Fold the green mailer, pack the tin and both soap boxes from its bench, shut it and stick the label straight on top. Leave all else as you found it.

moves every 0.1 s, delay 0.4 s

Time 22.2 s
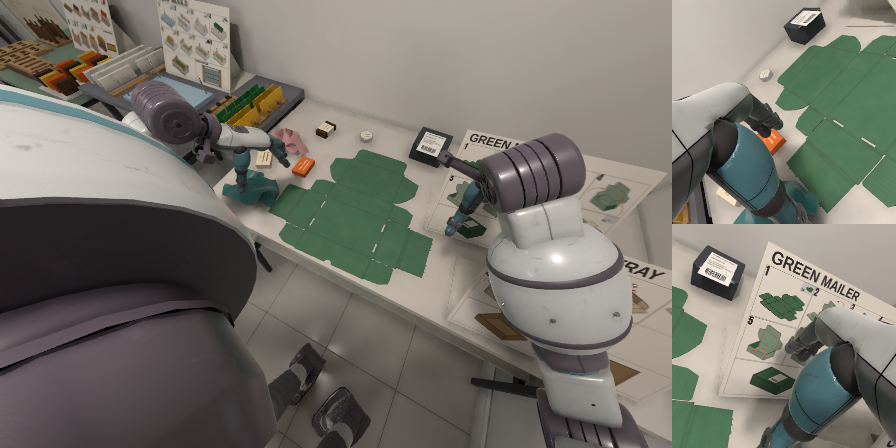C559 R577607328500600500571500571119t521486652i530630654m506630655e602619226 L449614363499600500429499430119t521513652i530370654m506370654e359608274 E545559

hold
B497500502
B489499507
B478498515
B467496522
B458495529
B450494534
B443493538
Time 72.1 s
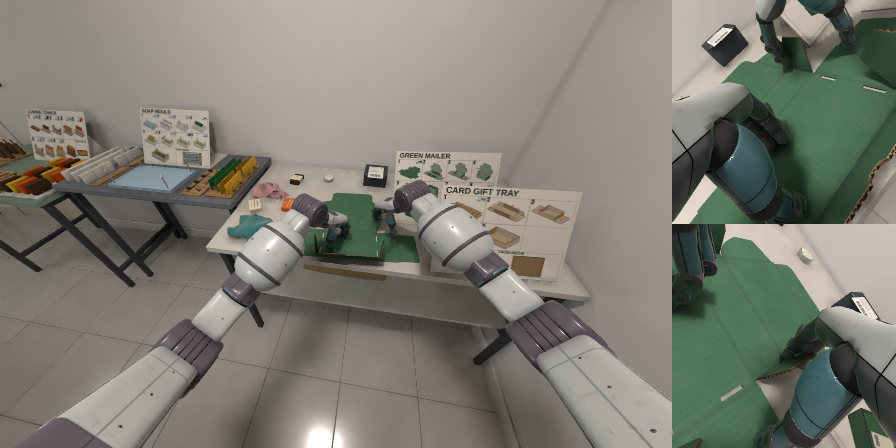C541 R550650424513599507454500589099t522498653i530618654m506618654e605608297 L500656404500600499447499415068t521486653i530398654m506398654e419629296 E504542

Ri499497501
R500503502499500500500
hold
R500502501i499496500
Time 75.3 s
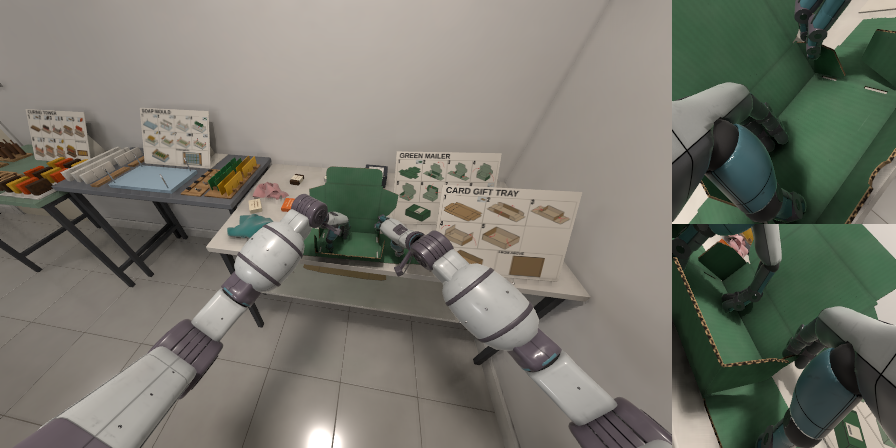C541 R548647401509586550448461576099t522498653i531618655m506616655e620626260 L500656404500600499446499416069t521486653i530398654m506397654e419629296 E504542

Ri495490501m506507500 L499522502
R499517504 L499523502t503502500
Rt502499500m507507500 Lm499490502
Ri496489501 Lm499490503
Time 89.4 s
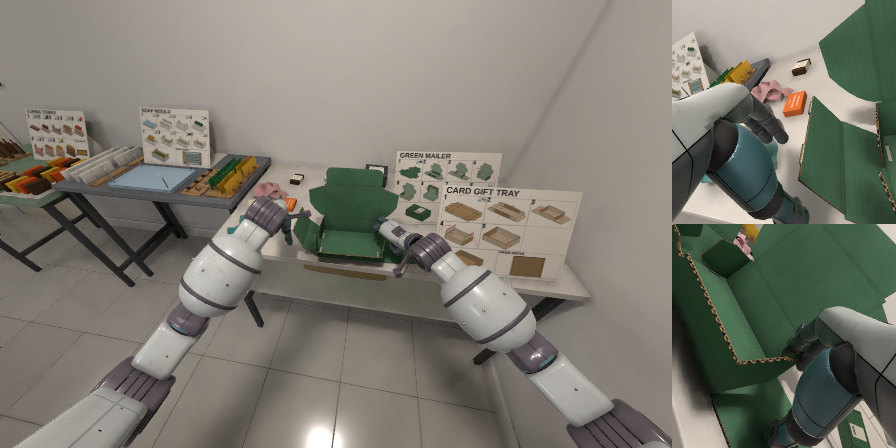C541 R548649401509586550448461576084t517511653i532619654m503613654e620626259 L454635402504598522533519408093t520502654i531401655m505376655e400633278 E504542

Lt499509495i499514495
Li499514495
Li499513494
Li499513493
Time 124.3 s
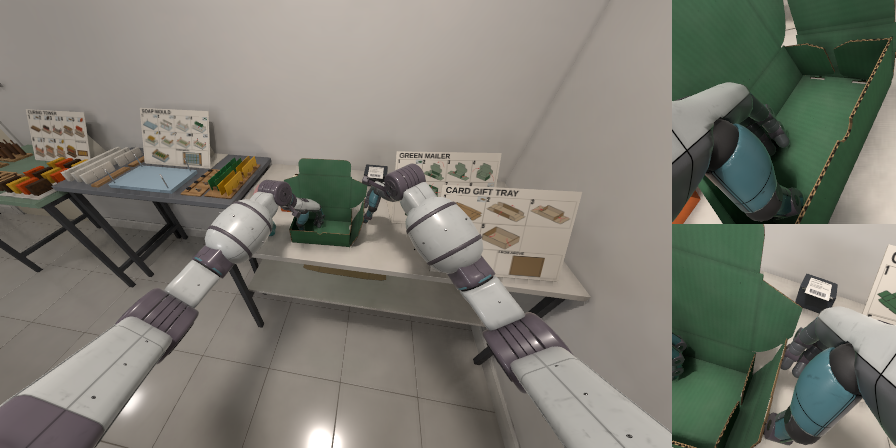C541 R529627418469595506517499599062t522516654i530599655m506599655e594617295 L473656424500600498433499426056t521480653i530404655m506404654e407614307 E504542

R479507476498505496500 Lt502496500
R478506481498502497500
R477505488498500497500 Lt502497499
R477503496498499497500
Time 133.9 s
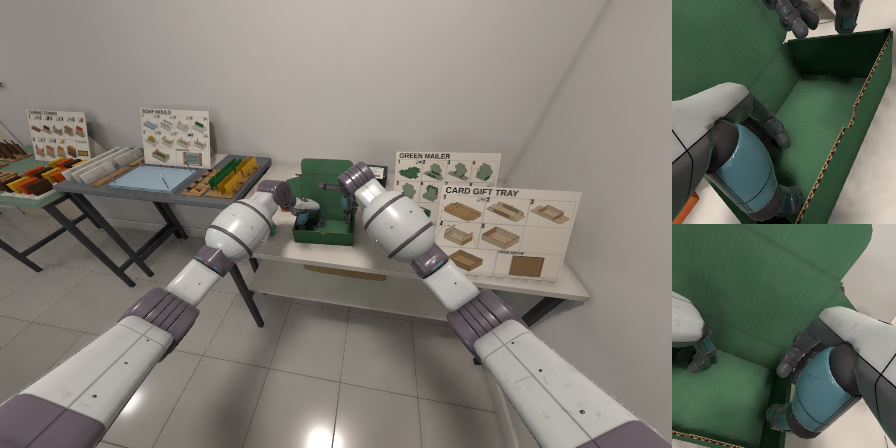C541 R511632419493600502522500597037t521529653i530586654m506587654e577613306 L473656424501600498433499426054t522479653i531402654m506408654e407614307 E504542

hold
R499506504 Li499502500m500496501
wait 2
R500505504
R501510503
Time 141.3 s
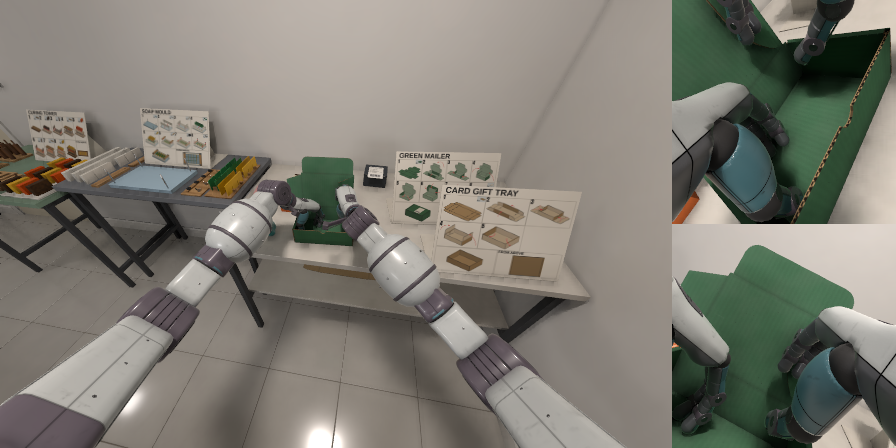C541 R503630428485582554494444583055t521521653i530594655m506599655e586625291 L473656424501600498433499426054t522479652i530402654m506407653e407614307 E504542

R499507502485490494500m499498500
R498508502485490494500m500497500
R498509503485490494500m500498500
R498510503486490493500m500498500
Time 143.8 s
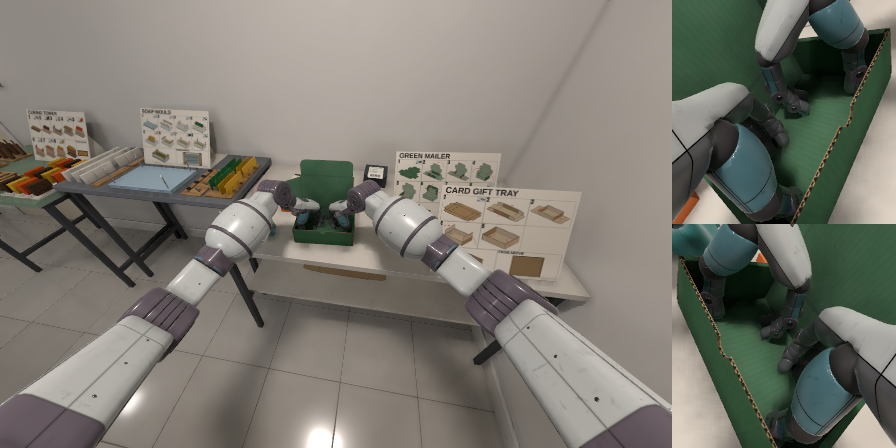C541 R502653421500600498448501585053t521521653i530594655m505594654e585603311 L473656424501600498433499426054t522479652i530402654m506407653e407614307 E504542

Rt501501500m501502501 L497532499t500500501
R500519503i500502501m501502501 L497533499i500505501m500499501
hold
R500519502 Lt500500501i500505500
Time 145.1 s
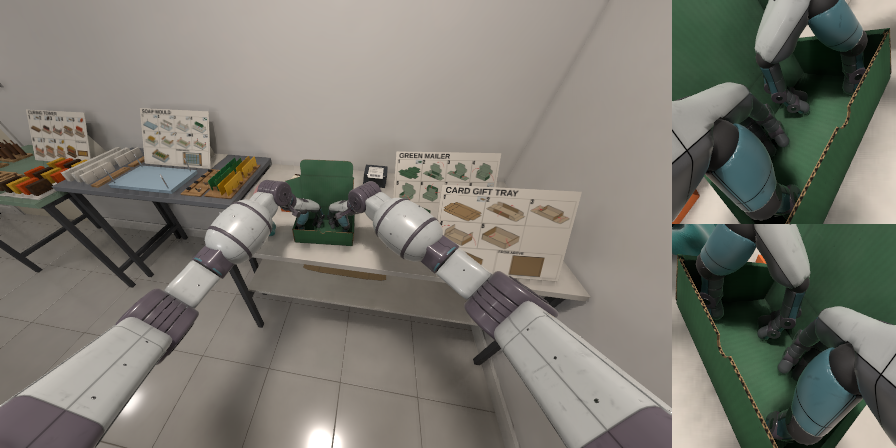C541 R502653421498600499448500585053t521519653i530591654m506593654e586603310 L473654422500600497436498423038t522469651i530413653m506410653e405614306 E504542

Ri500509501
R501517501t502505499m500504501
Rt502505499i500510500 L500501502500500500500
R501517500 L498494502500499500500
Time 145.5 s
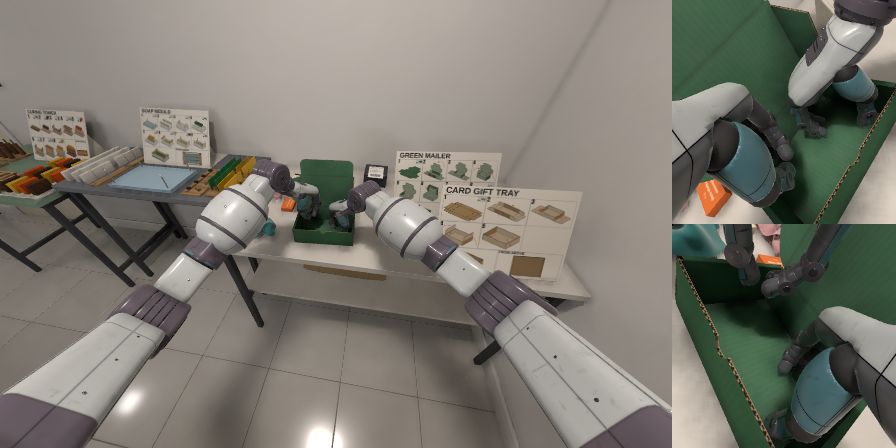C541 R502654421499600499448500585053t521520654i530592655m506594654e585603310 L473634422501600500444501417022t522460651i529420653m506416653e403611307 E504542

L493490502501496498500
L480493503504492495500
Rt500503500m499504502 L467498503508489493500
Rt500502500 L461501503509487492500
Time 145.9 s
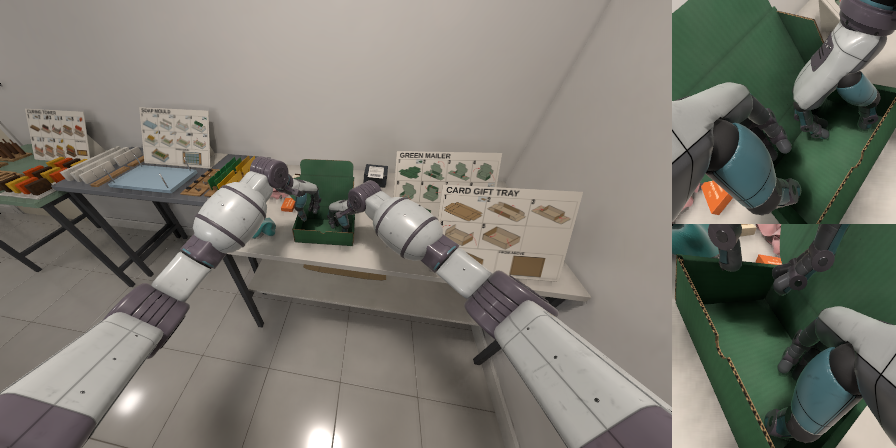C541 R502654421498600499448500585051t522522653i530594654m506594654e586604309 L473633421502600500444501417037t521470653i530413655m505413655e402610307 E504542

Ri500506501 L461502503510486491500
R501517501498500499500t500502500i500505501 L462503503510486491500
Rm500505502 L463503506510487491500
R501517500t500502500i500505501 L464504516509488492500
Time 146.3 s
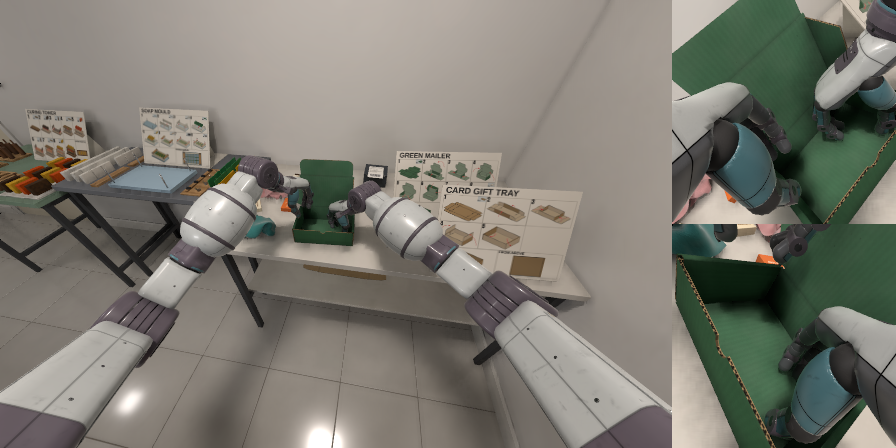C541 R502654421499600499448500585052t522522653i530596654m506594654e586604310 L463628422509599509456512411037t521470653i530413655m505413655e394615298 E504542

Ri500504501 L469505527508489493500
L482507542505493496500
L497507549
Rt499501500i500503501m500505502 L515505536
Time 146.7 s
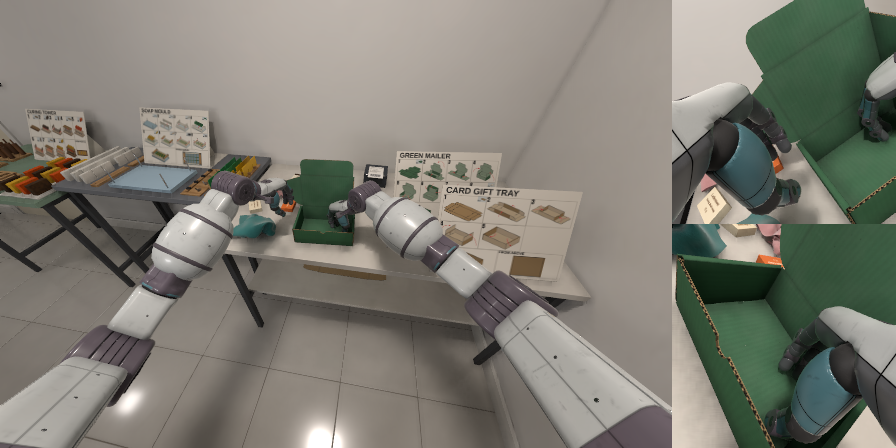C541 R502654422498600499447500585053t522522653i530596655m506594654e586604310 L447627424519595526477530408037t521470653i530413655m505413655e389621287 E504542

L525505517
Ri500503501m500506502 L518504506
R500517499t499501500 L509503503
Li502501500
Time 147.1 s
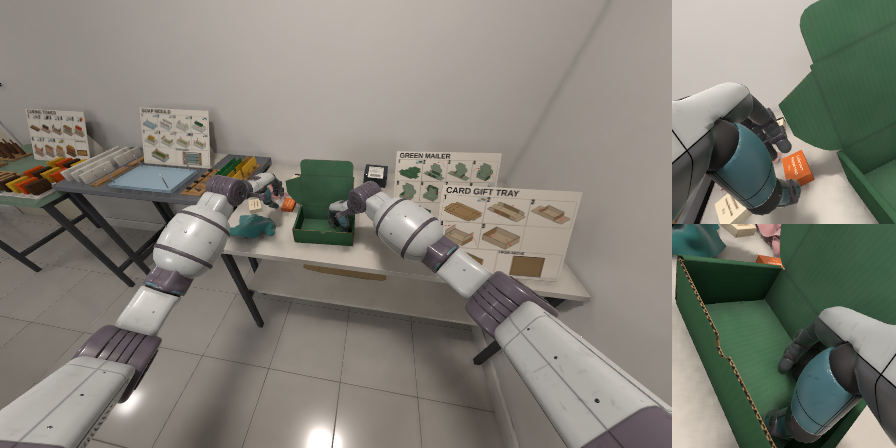C541 R502654421498600500448499585053t522522653i530596655m506594654e586604309 L441628441521592533486537408037t521470653i530413655m505413655e396619295 E504542

hold
R500516498t499500500i502502500 L505503498
L506503485i502501499
L507503473
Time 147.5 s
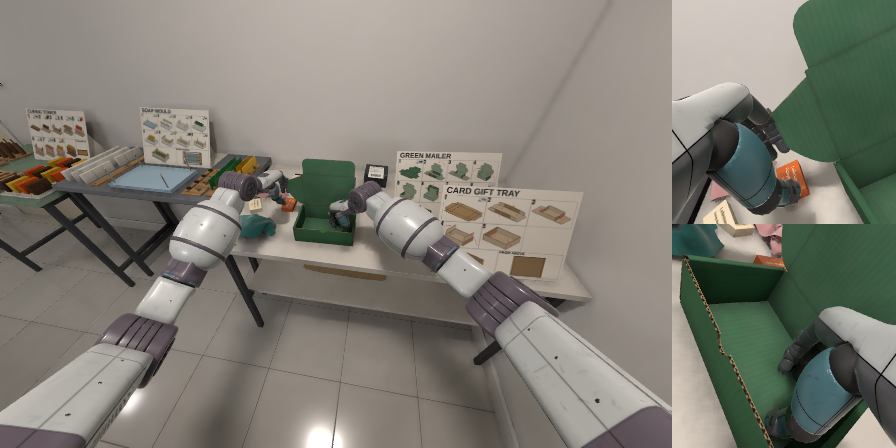C541 R503654422498600500448499586053t522522653i529596655m506595655e586604309 L446629443521592534487537408037t521470653i529413655m505413655e399620296 E504542

R500516498i501501500 L512503468
Ri501500500 L517504470501500501500
Rt499499500 L524505475506500500500i500502500
Ri501499500 L529506481511499498500
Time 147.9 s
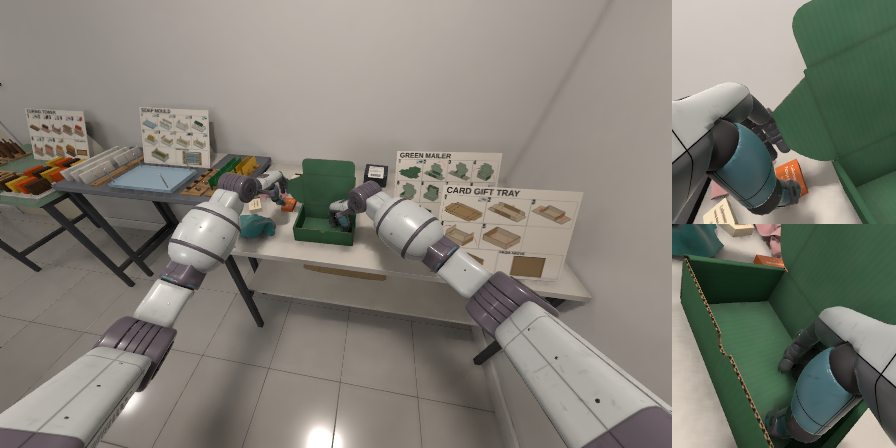C541 R502654422498600500448499586053t522522653i530596655m506595655e586604309 L447629438521592534488537408037t521471653i530413654m505413655e397623291 E504542

Rm501504501 L532507490513498497500
Rt498499500i500498500 L534508499514498497500
L534508509514499498500
L531508517513499498500i500501500
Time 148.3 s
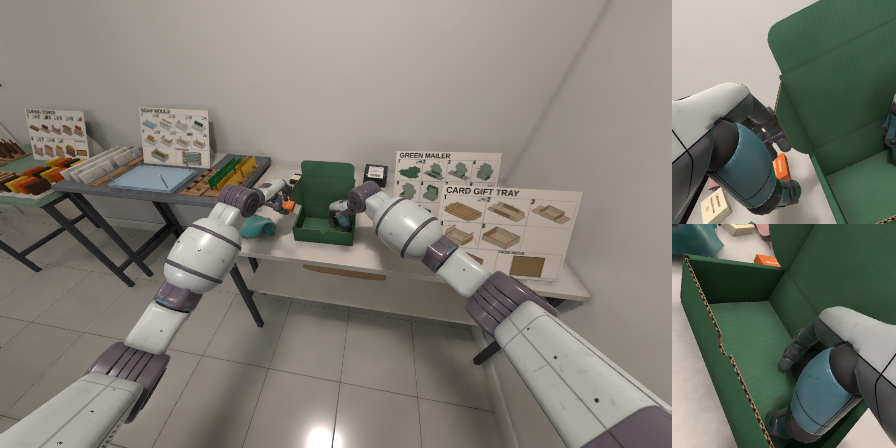C541 R502654422499600500448499585053t522522653i530597655m506595655e586604309 L455629426521589540488543411038t521471653i531413654m505413655e399632280 E504542

Rt499498500i500497499m500503501 L525507524512498498500
L519506526510498498500i500499501
Ri500496500 L511505517506499499500
Rt500502500i500499500m500500501 L504504507i499498501
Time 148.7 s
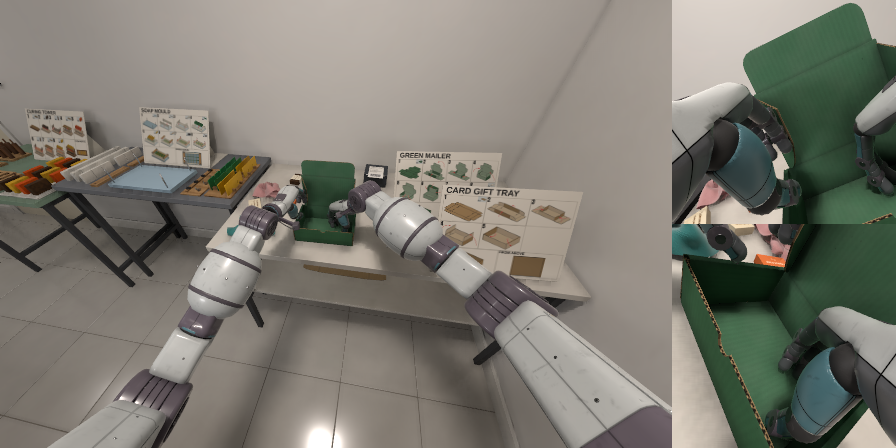C541 R502654422499600500448499586054t521522653i530597655m506596654e586604309 L468631427523578558492561421037t521471653i530415654m505413655e414641275 E504542

Rt500507499i500497500m500498500 Li499498500
Rt501511499i500495500m500497500 Li499498500
hold
Li500497500
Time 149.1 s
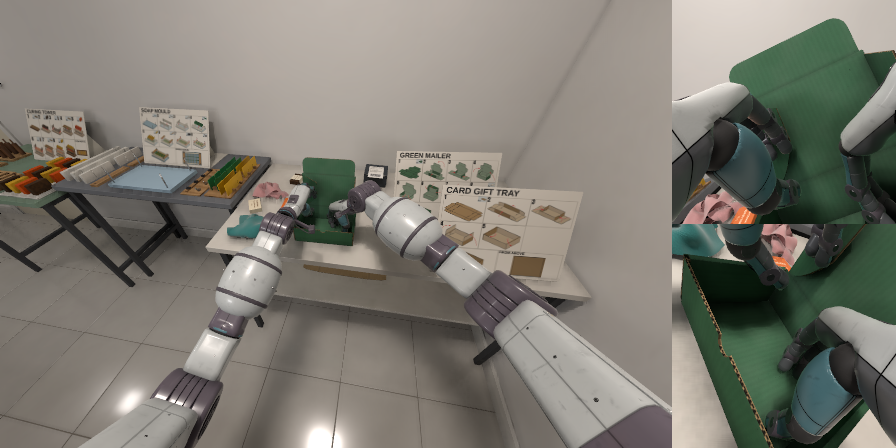C541 R502654422499600499448500585053t521521653i530595654m506595654e585603309 L475632435524570567495570429036t521471653i530415655m505413655e423642276 E504542

R501516498t500502500 L500503503
Rt500498500i500497500 L499504505
Rt500497500m500500501 L499504505
Rt500496500i500498500 Li501498500
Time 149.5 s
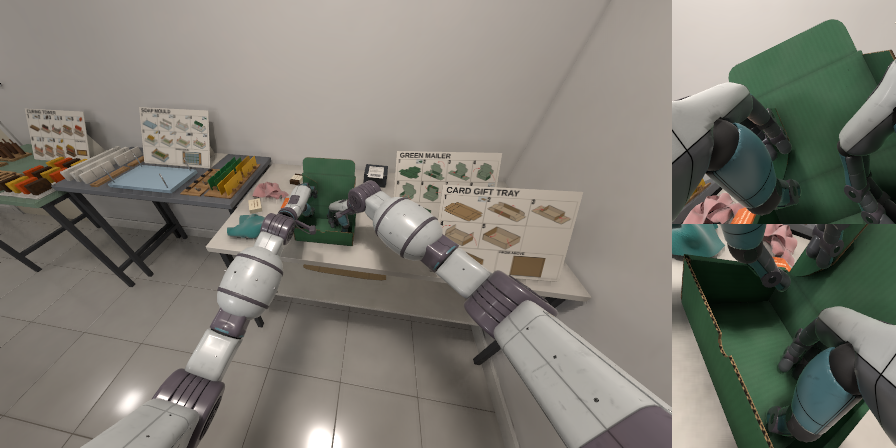C541 R502654422498600500448500585046t522528652i530595654m506594654e585603309 L475632435524570568495570429037t521471653i529414655m505413655e424642276 E504542

Rt500496501
Ri500500501m500502500
Rt500496501 Lt500502500i500497500m500499500
L501500496495502501500t500505500i500493500m500495500
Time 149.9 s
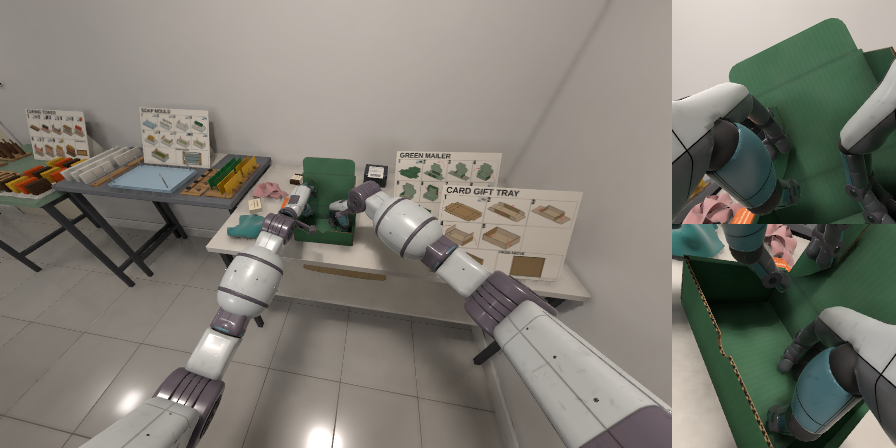C541 R502654422498600500448499585045t522527652i530594654m506592654e585604309 L475632435524570568495570429037t521471653i529413655m505413655e424642277 E504542

Rm500500501 L501498490488504504500t500509500i500488500m500492500
Ri500499500 L500496487484504506500t500510500i500485500m500490500
R502515497 L500496486484505506500t500511501i500484500m500489500
R502499497498501498500t500495501m500499500 L499496484484505506500t500511500i500484499m501490499
R502477497498502498500t500494501 L496496482483506507500i500488499m501493500
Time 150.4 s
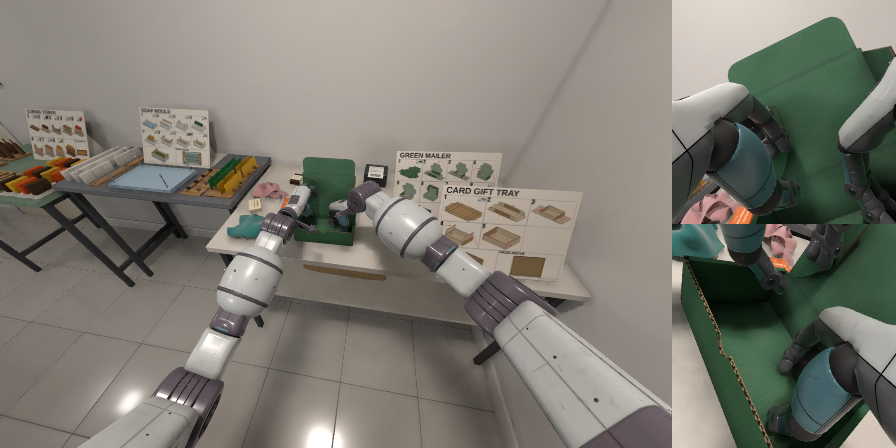C541 R502654422498600500448499585046t521527652i530594654m506594654e585604309 L475632434524573564493567426044t521474653i530409654m505410655e418640278 E504542

R502456499498502499500t500498500 L488494475485507506500m500497500
R502446497499502500500 L477492468488508505500i500504501
R506457484502502501500e521490497 L470496465489508504500i500508501
R513469471505502502500e536501483 L466496467491508504500i500508501
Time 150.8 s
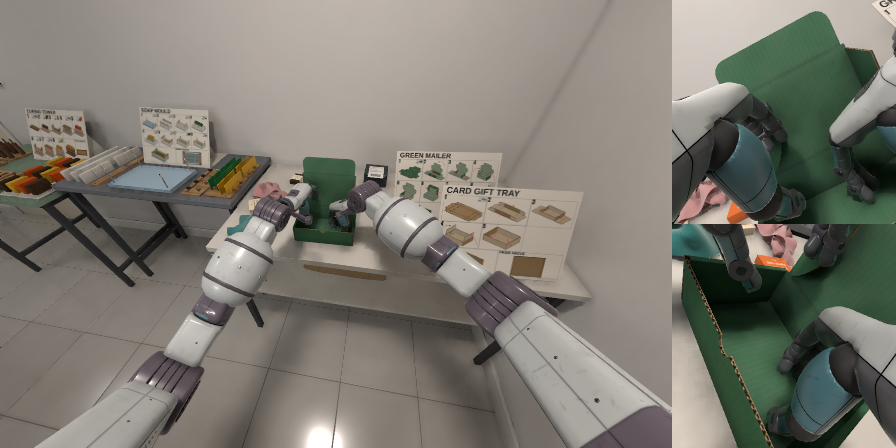C542 R502652420499600499449501586049t521523653i530593654m506594654e587602309 L475631425520588543483547413074t521487653i530389654m506397654e408633284 E504542

R521482460506502503500 L461497476492504504500
R524488455507501504500 L455499487493500504500
R526490455508500503500 L452499497494497505500
R527491456507500503500 L450499502494496505500
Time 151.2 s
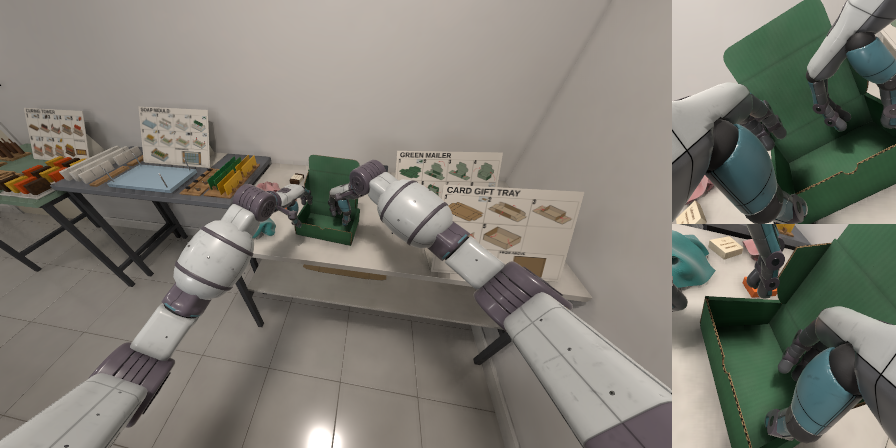C542 R505632416498600501451498587050t521523653i530593654m506593654e597599307 L465628411517595526470530409076t521490653i530392654m506395655e392626281 E504542

R530493458506500503500 L450499503495495505500
R534495460505500503500e545500457 L452499503495495505500
R537495462504500503500e545494457 L468500502
R538495463504500503500 L487500501499498502500
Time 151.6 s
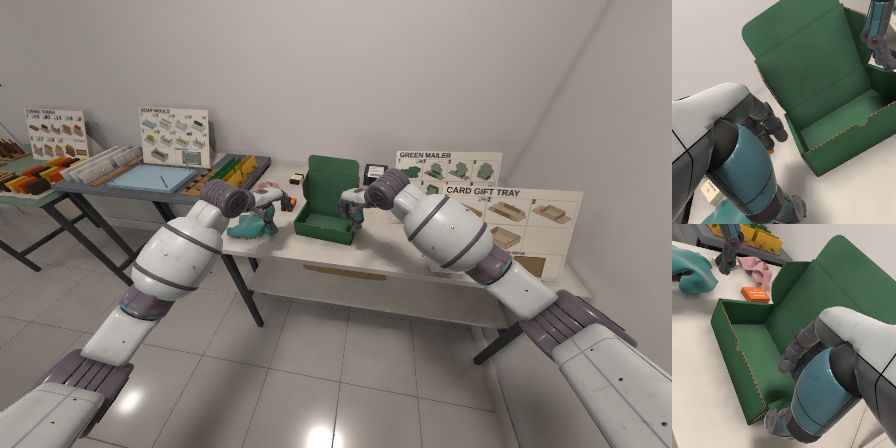C542 R515626398494599514453485587050t521523653i530593654m506593654e616605291 L445627406510598518469520407075t521490653i530394655m506395655e379620278 E504542

R538495464504500503500
R538495464504499503500
R538494464504499503500
R537495465504500502500
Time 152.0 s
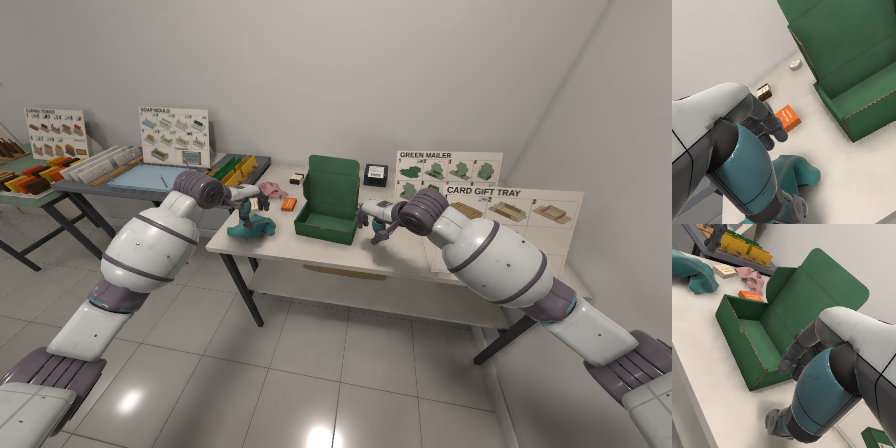C542 R529622381489597522455475586050t521523653i530593654m506593654e635603271 L428626407505599513474514405075t521490653i530394655m506395655e374615277 E504542

R525497476
R510500491500500501500
R501501500
hold
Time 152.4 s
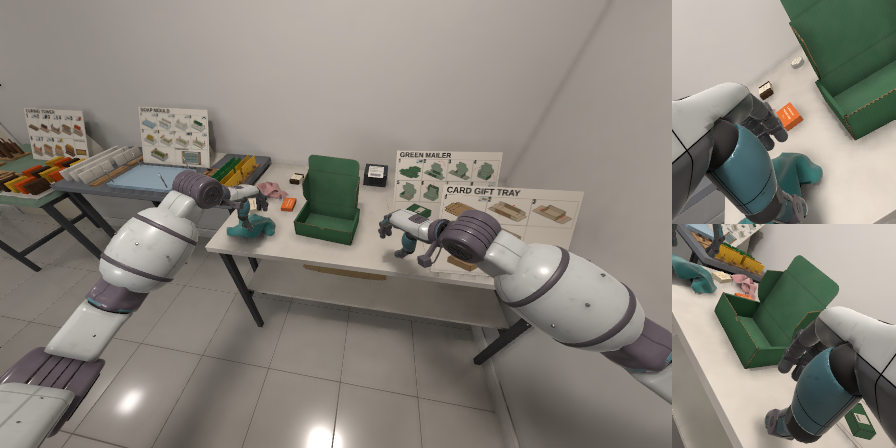C542 R545619366485594529456467583050t521523653i530593654m506593654e651595249 L428627407504599513474514404075t521490653i530394655m506395655e374615277 E504542

hold
hold
L500499499
R501499498 L500499499
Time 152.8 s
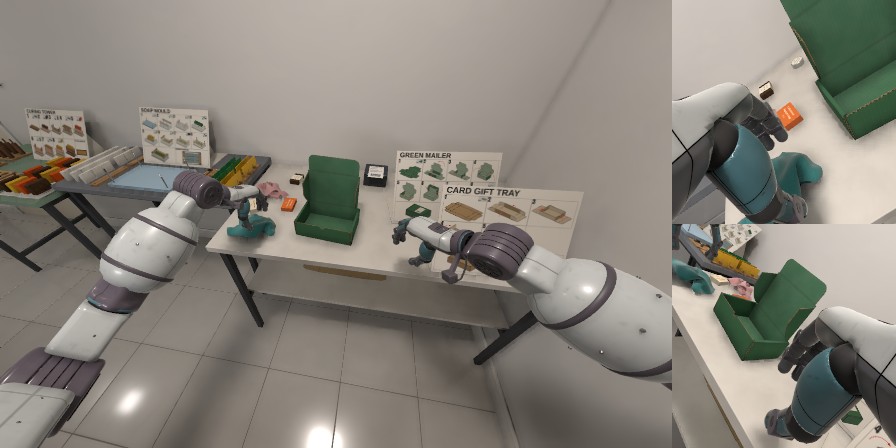C542 R550619361484594530456466583050t521522653i530593654m506593654e654592245 L428627407504599513474514404075t521490653i530394655m506395655e374615277 E504542

R501498497 L501499498
R501498497 L501499497
L500499498
hold
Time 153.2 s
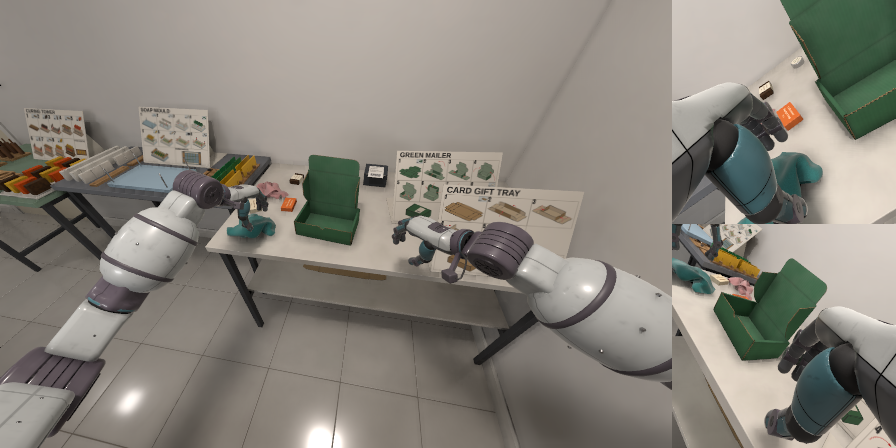C542 R550619361484594530456466583050t521522653i530593654m506593654e654592245 L428626407503599513474514404075t521490653i530394655m506395655e374615278 E504542

hold
hold
B500501499
B502504498
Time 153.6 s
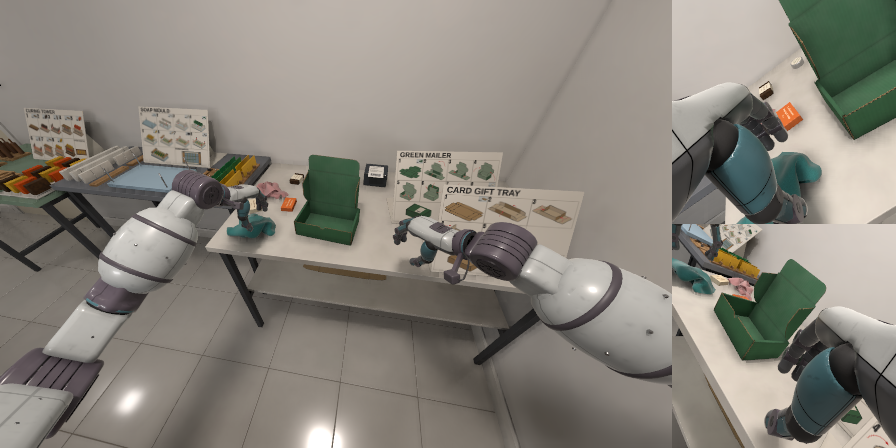C542 R550618360484594530456466583050t521522653i530593654m506593654e655592245 L428626406503599513474514404075t521490653i530394655m506395655e374615277 E504542

B504508496
B506512494
B507516492
B509519490
B511522488
B512525487
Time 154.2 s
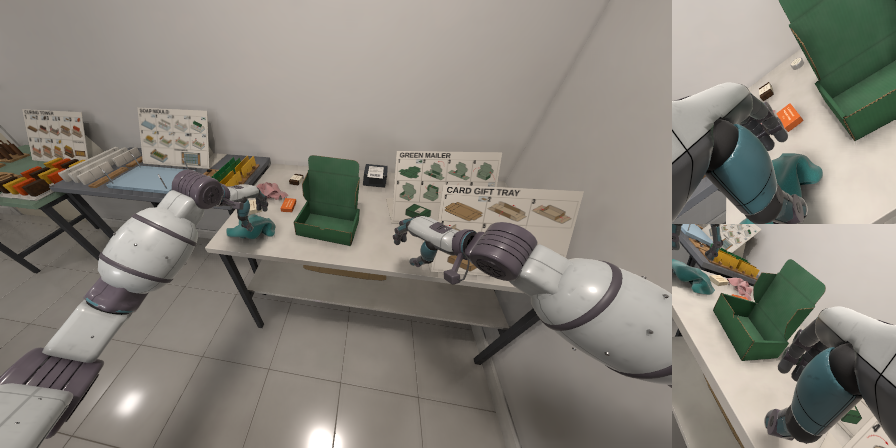C541 R550618360484594530456466583050t521522653i530593654m506593654e653592245 L428626406503599513474514404075t521490653i530394655m506395655e373615278 E504542

B513528486
B515531484
B516533483
B517534482
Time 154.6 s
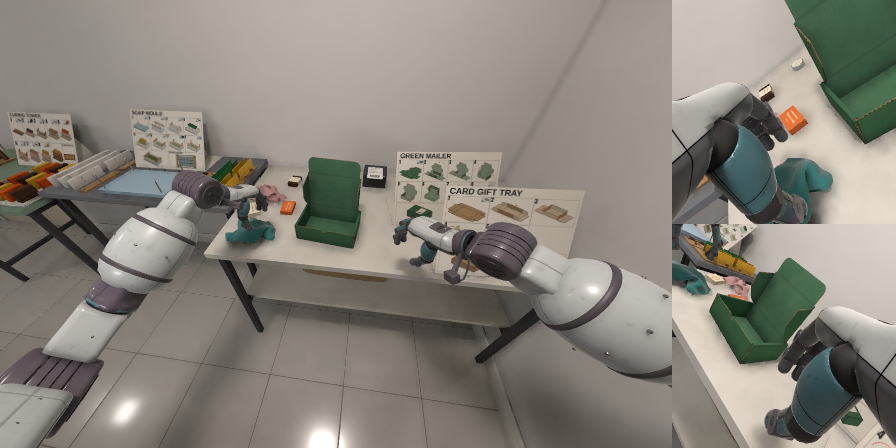C541 R550618360484594530456466583050t521522653i530593654m506593654e653592245 L428626406503599513474514404075t521490653i530394655m506395655e372615279 E504542

B518535481
B518537480
B518538480
B518538480
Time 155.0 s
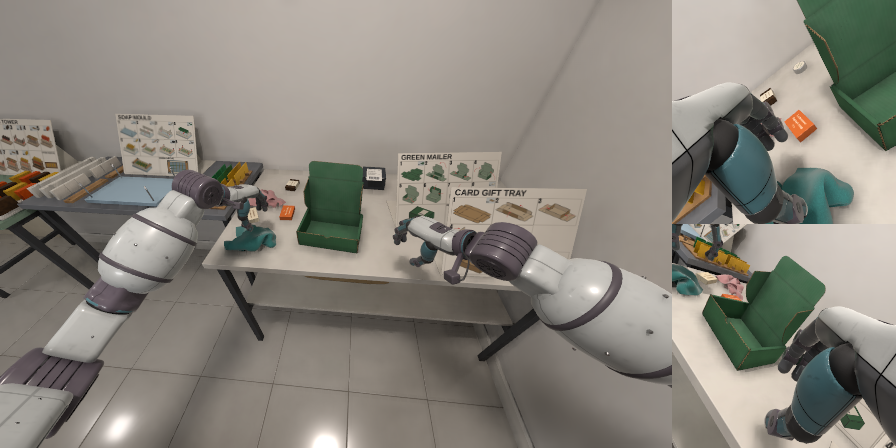C542 R550618360484594530456466583050t521522653i530593654m506593654e653592245 L428626406503599513474514404075t521490653i530394655m506395655e372615279 E504542

B519538480
B519538480
B518537481
B517535481
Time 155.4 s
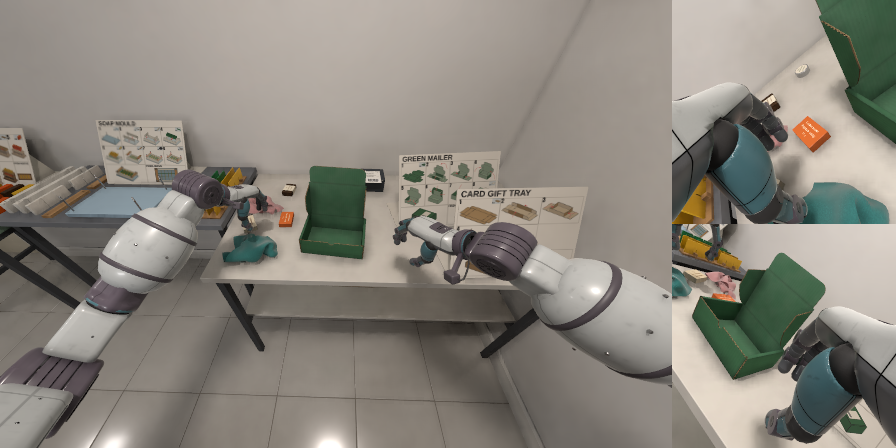C542 R550618360484594530456466583050t521522653i530593654m506593654e653592245 L428626406503599513474514404075t521490653i530394655m506395655e372615279 E504542

B516534482
B516532483
B515530484
B513528486
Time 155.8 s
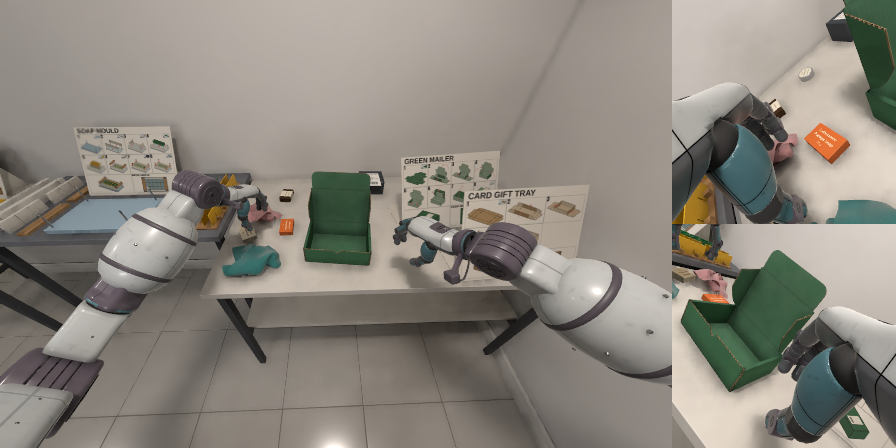C542 R550618360484594530456466583050t521522653i530593654m506593654e653591244 L428626406503599513474514404075t521490653i530394655m506395655e373615279 E504542

B512525487
B511521489
B509518490
B507515492
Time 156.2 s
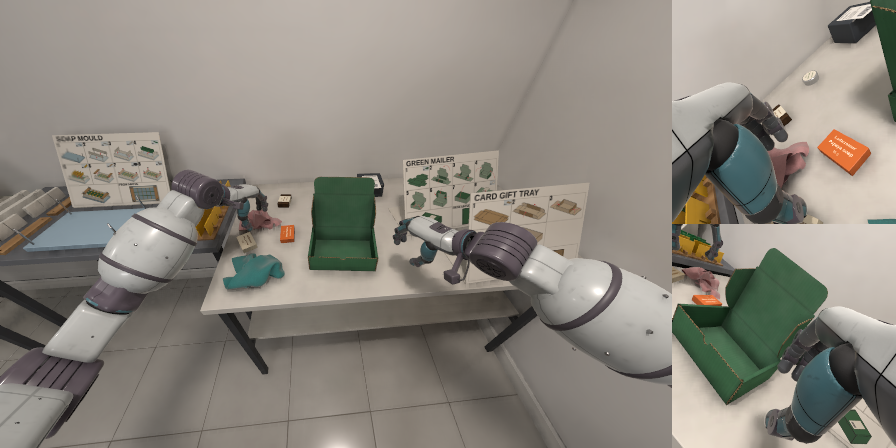C542 R550618360484594530456466583050t521522653i530593654m506593654e653591245 L428626406503599513474514404075t521490653i530394655m506395655e373615278 E504542

B505512494
B503508496
hold
hold
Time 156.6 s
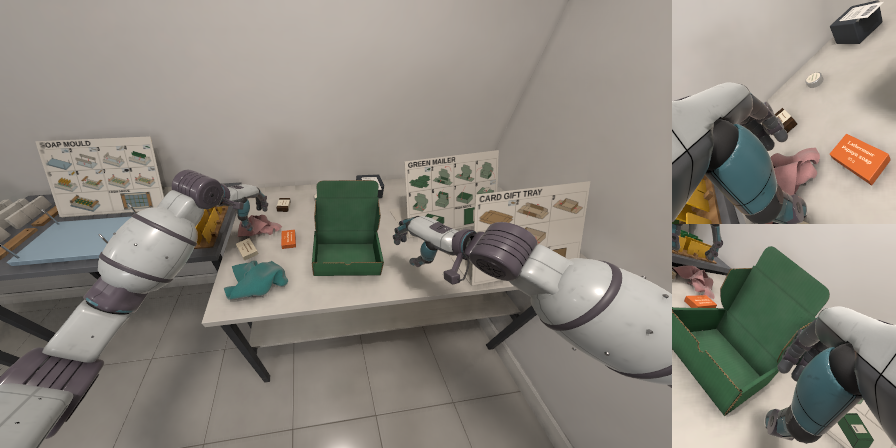C542 R550618360484594530456466583050t521522653i530593654m506593654e654592245 L428626406504599513474514404075t521490653i530394655m506395655e373615278 E504542

hold
hold
hold
L500501500500501500500t500499500
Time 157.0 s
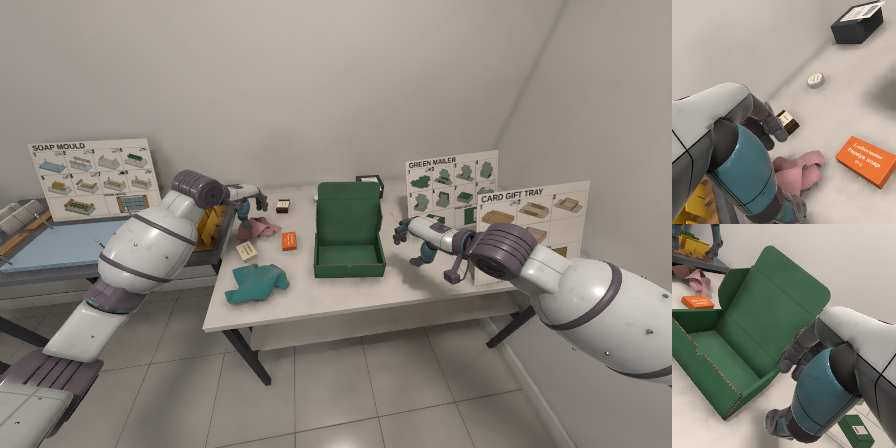C542 R550618360484594530456466583050t521522653i530593654m506593654e655592245 L428626406504599513474514404075t521490653i530394655m506395655e374615277 E504542

L506504500500508501500t500498500i500501500m500501500
L512507500499515501500t501494500i500504500m500502500
L514509501498518501500t500498500i500501500m500501500
L514509501499518501500t500501500
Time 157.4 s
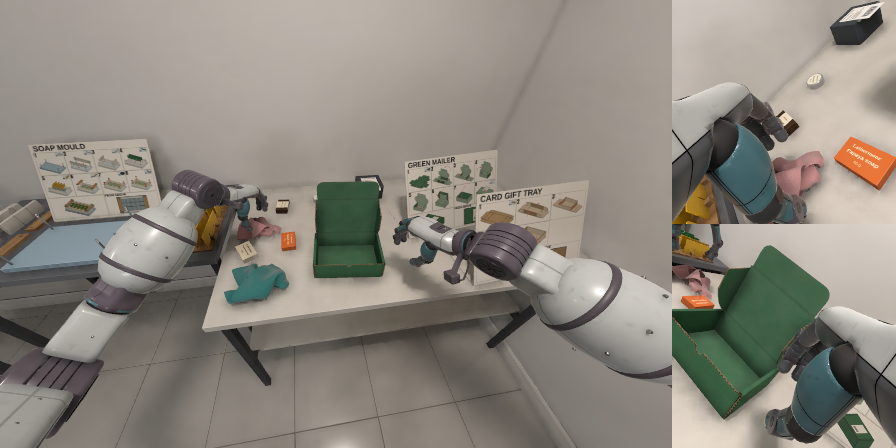C542 R550618360484594530456466583050t521522653i530593654m506593654e655592245 L428626406503599513474514404075t521490653i530394655m506395655e374615277 E504542

L514509500499518501500i500499500
L514510500499518501500
L514509501499518501500
L514510500498519501500
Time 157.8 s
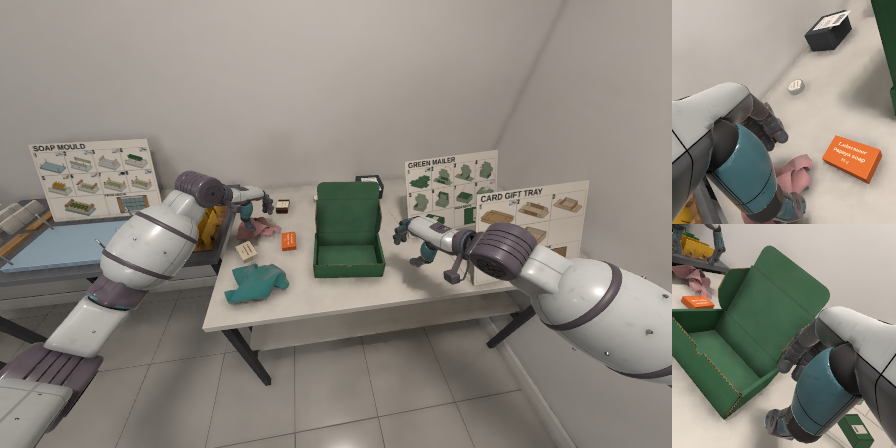C542 R550618360484594530456466583050t521522653i530593654m506593654e654592245 L433629406504599511454511412070t522486653i530396655m506396655e373613280 E504542

L514509500498519501500
L514509501499518501500
L514509501499518501500
L514509500498518501500
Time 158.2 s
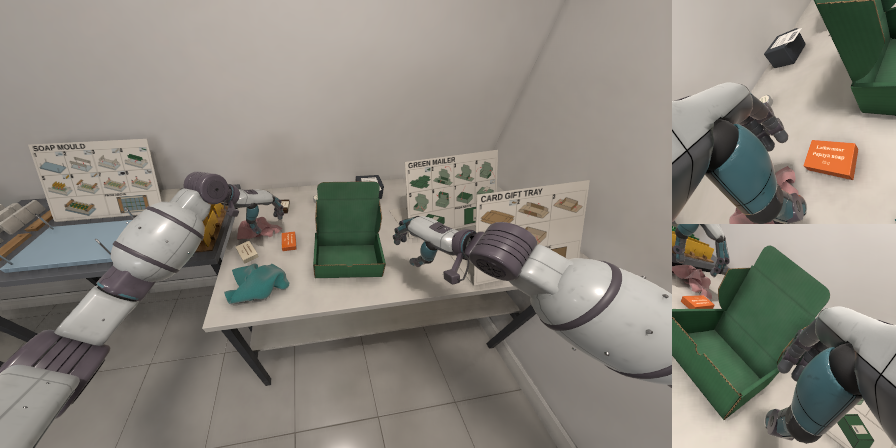C542 R550618360484594530456466583050t521522653i530593654m506593654e655592245 L439633406504600508431509428072t521488653i530396655m506396655e376611285 E504542

L515509500498518501500
L515510501499518501500
L514510501499518501500
L513508501498516501500
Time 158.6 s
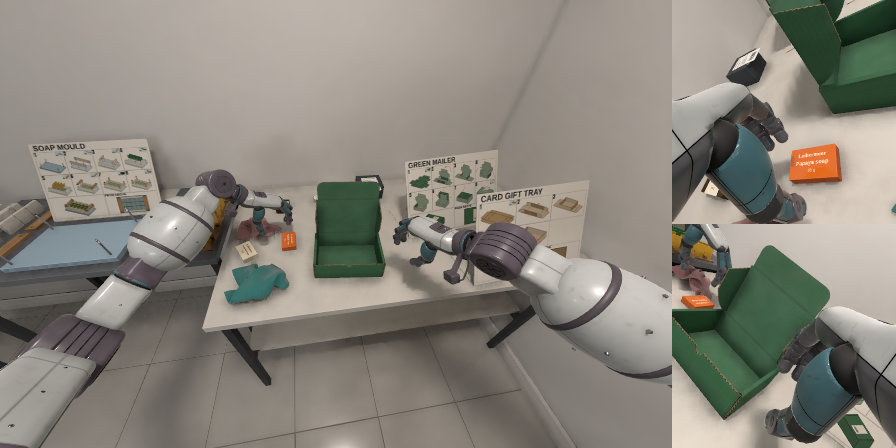C542 R550618360484594530456466583050t521522653i530593654m506593654e655592245 L445637406505600505413507450072t521488653i530396655m506396655e381609292 E504542

L508505500499510501500
hold
hold
hold
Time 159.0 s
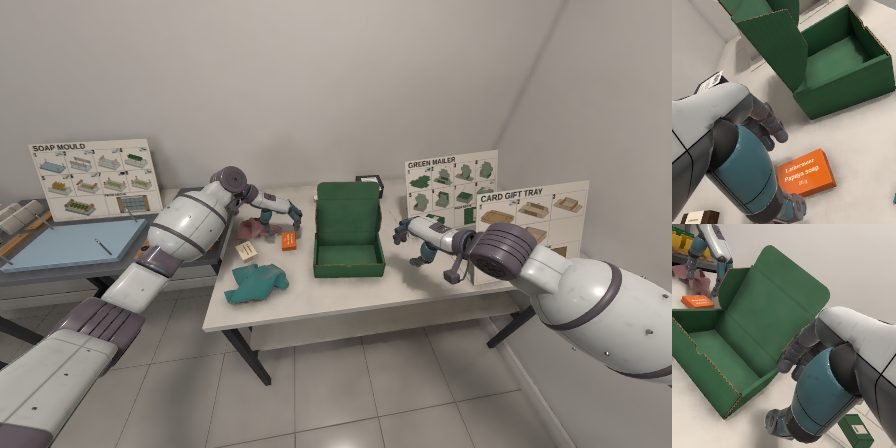C542 R550618360484594530456466583050t521522653i530593654m506593654e654592245 L451642406504600502403505476072t521488653i530396655m506396655e388607300 E504542

L500500500
hold
L500501501
L500501501
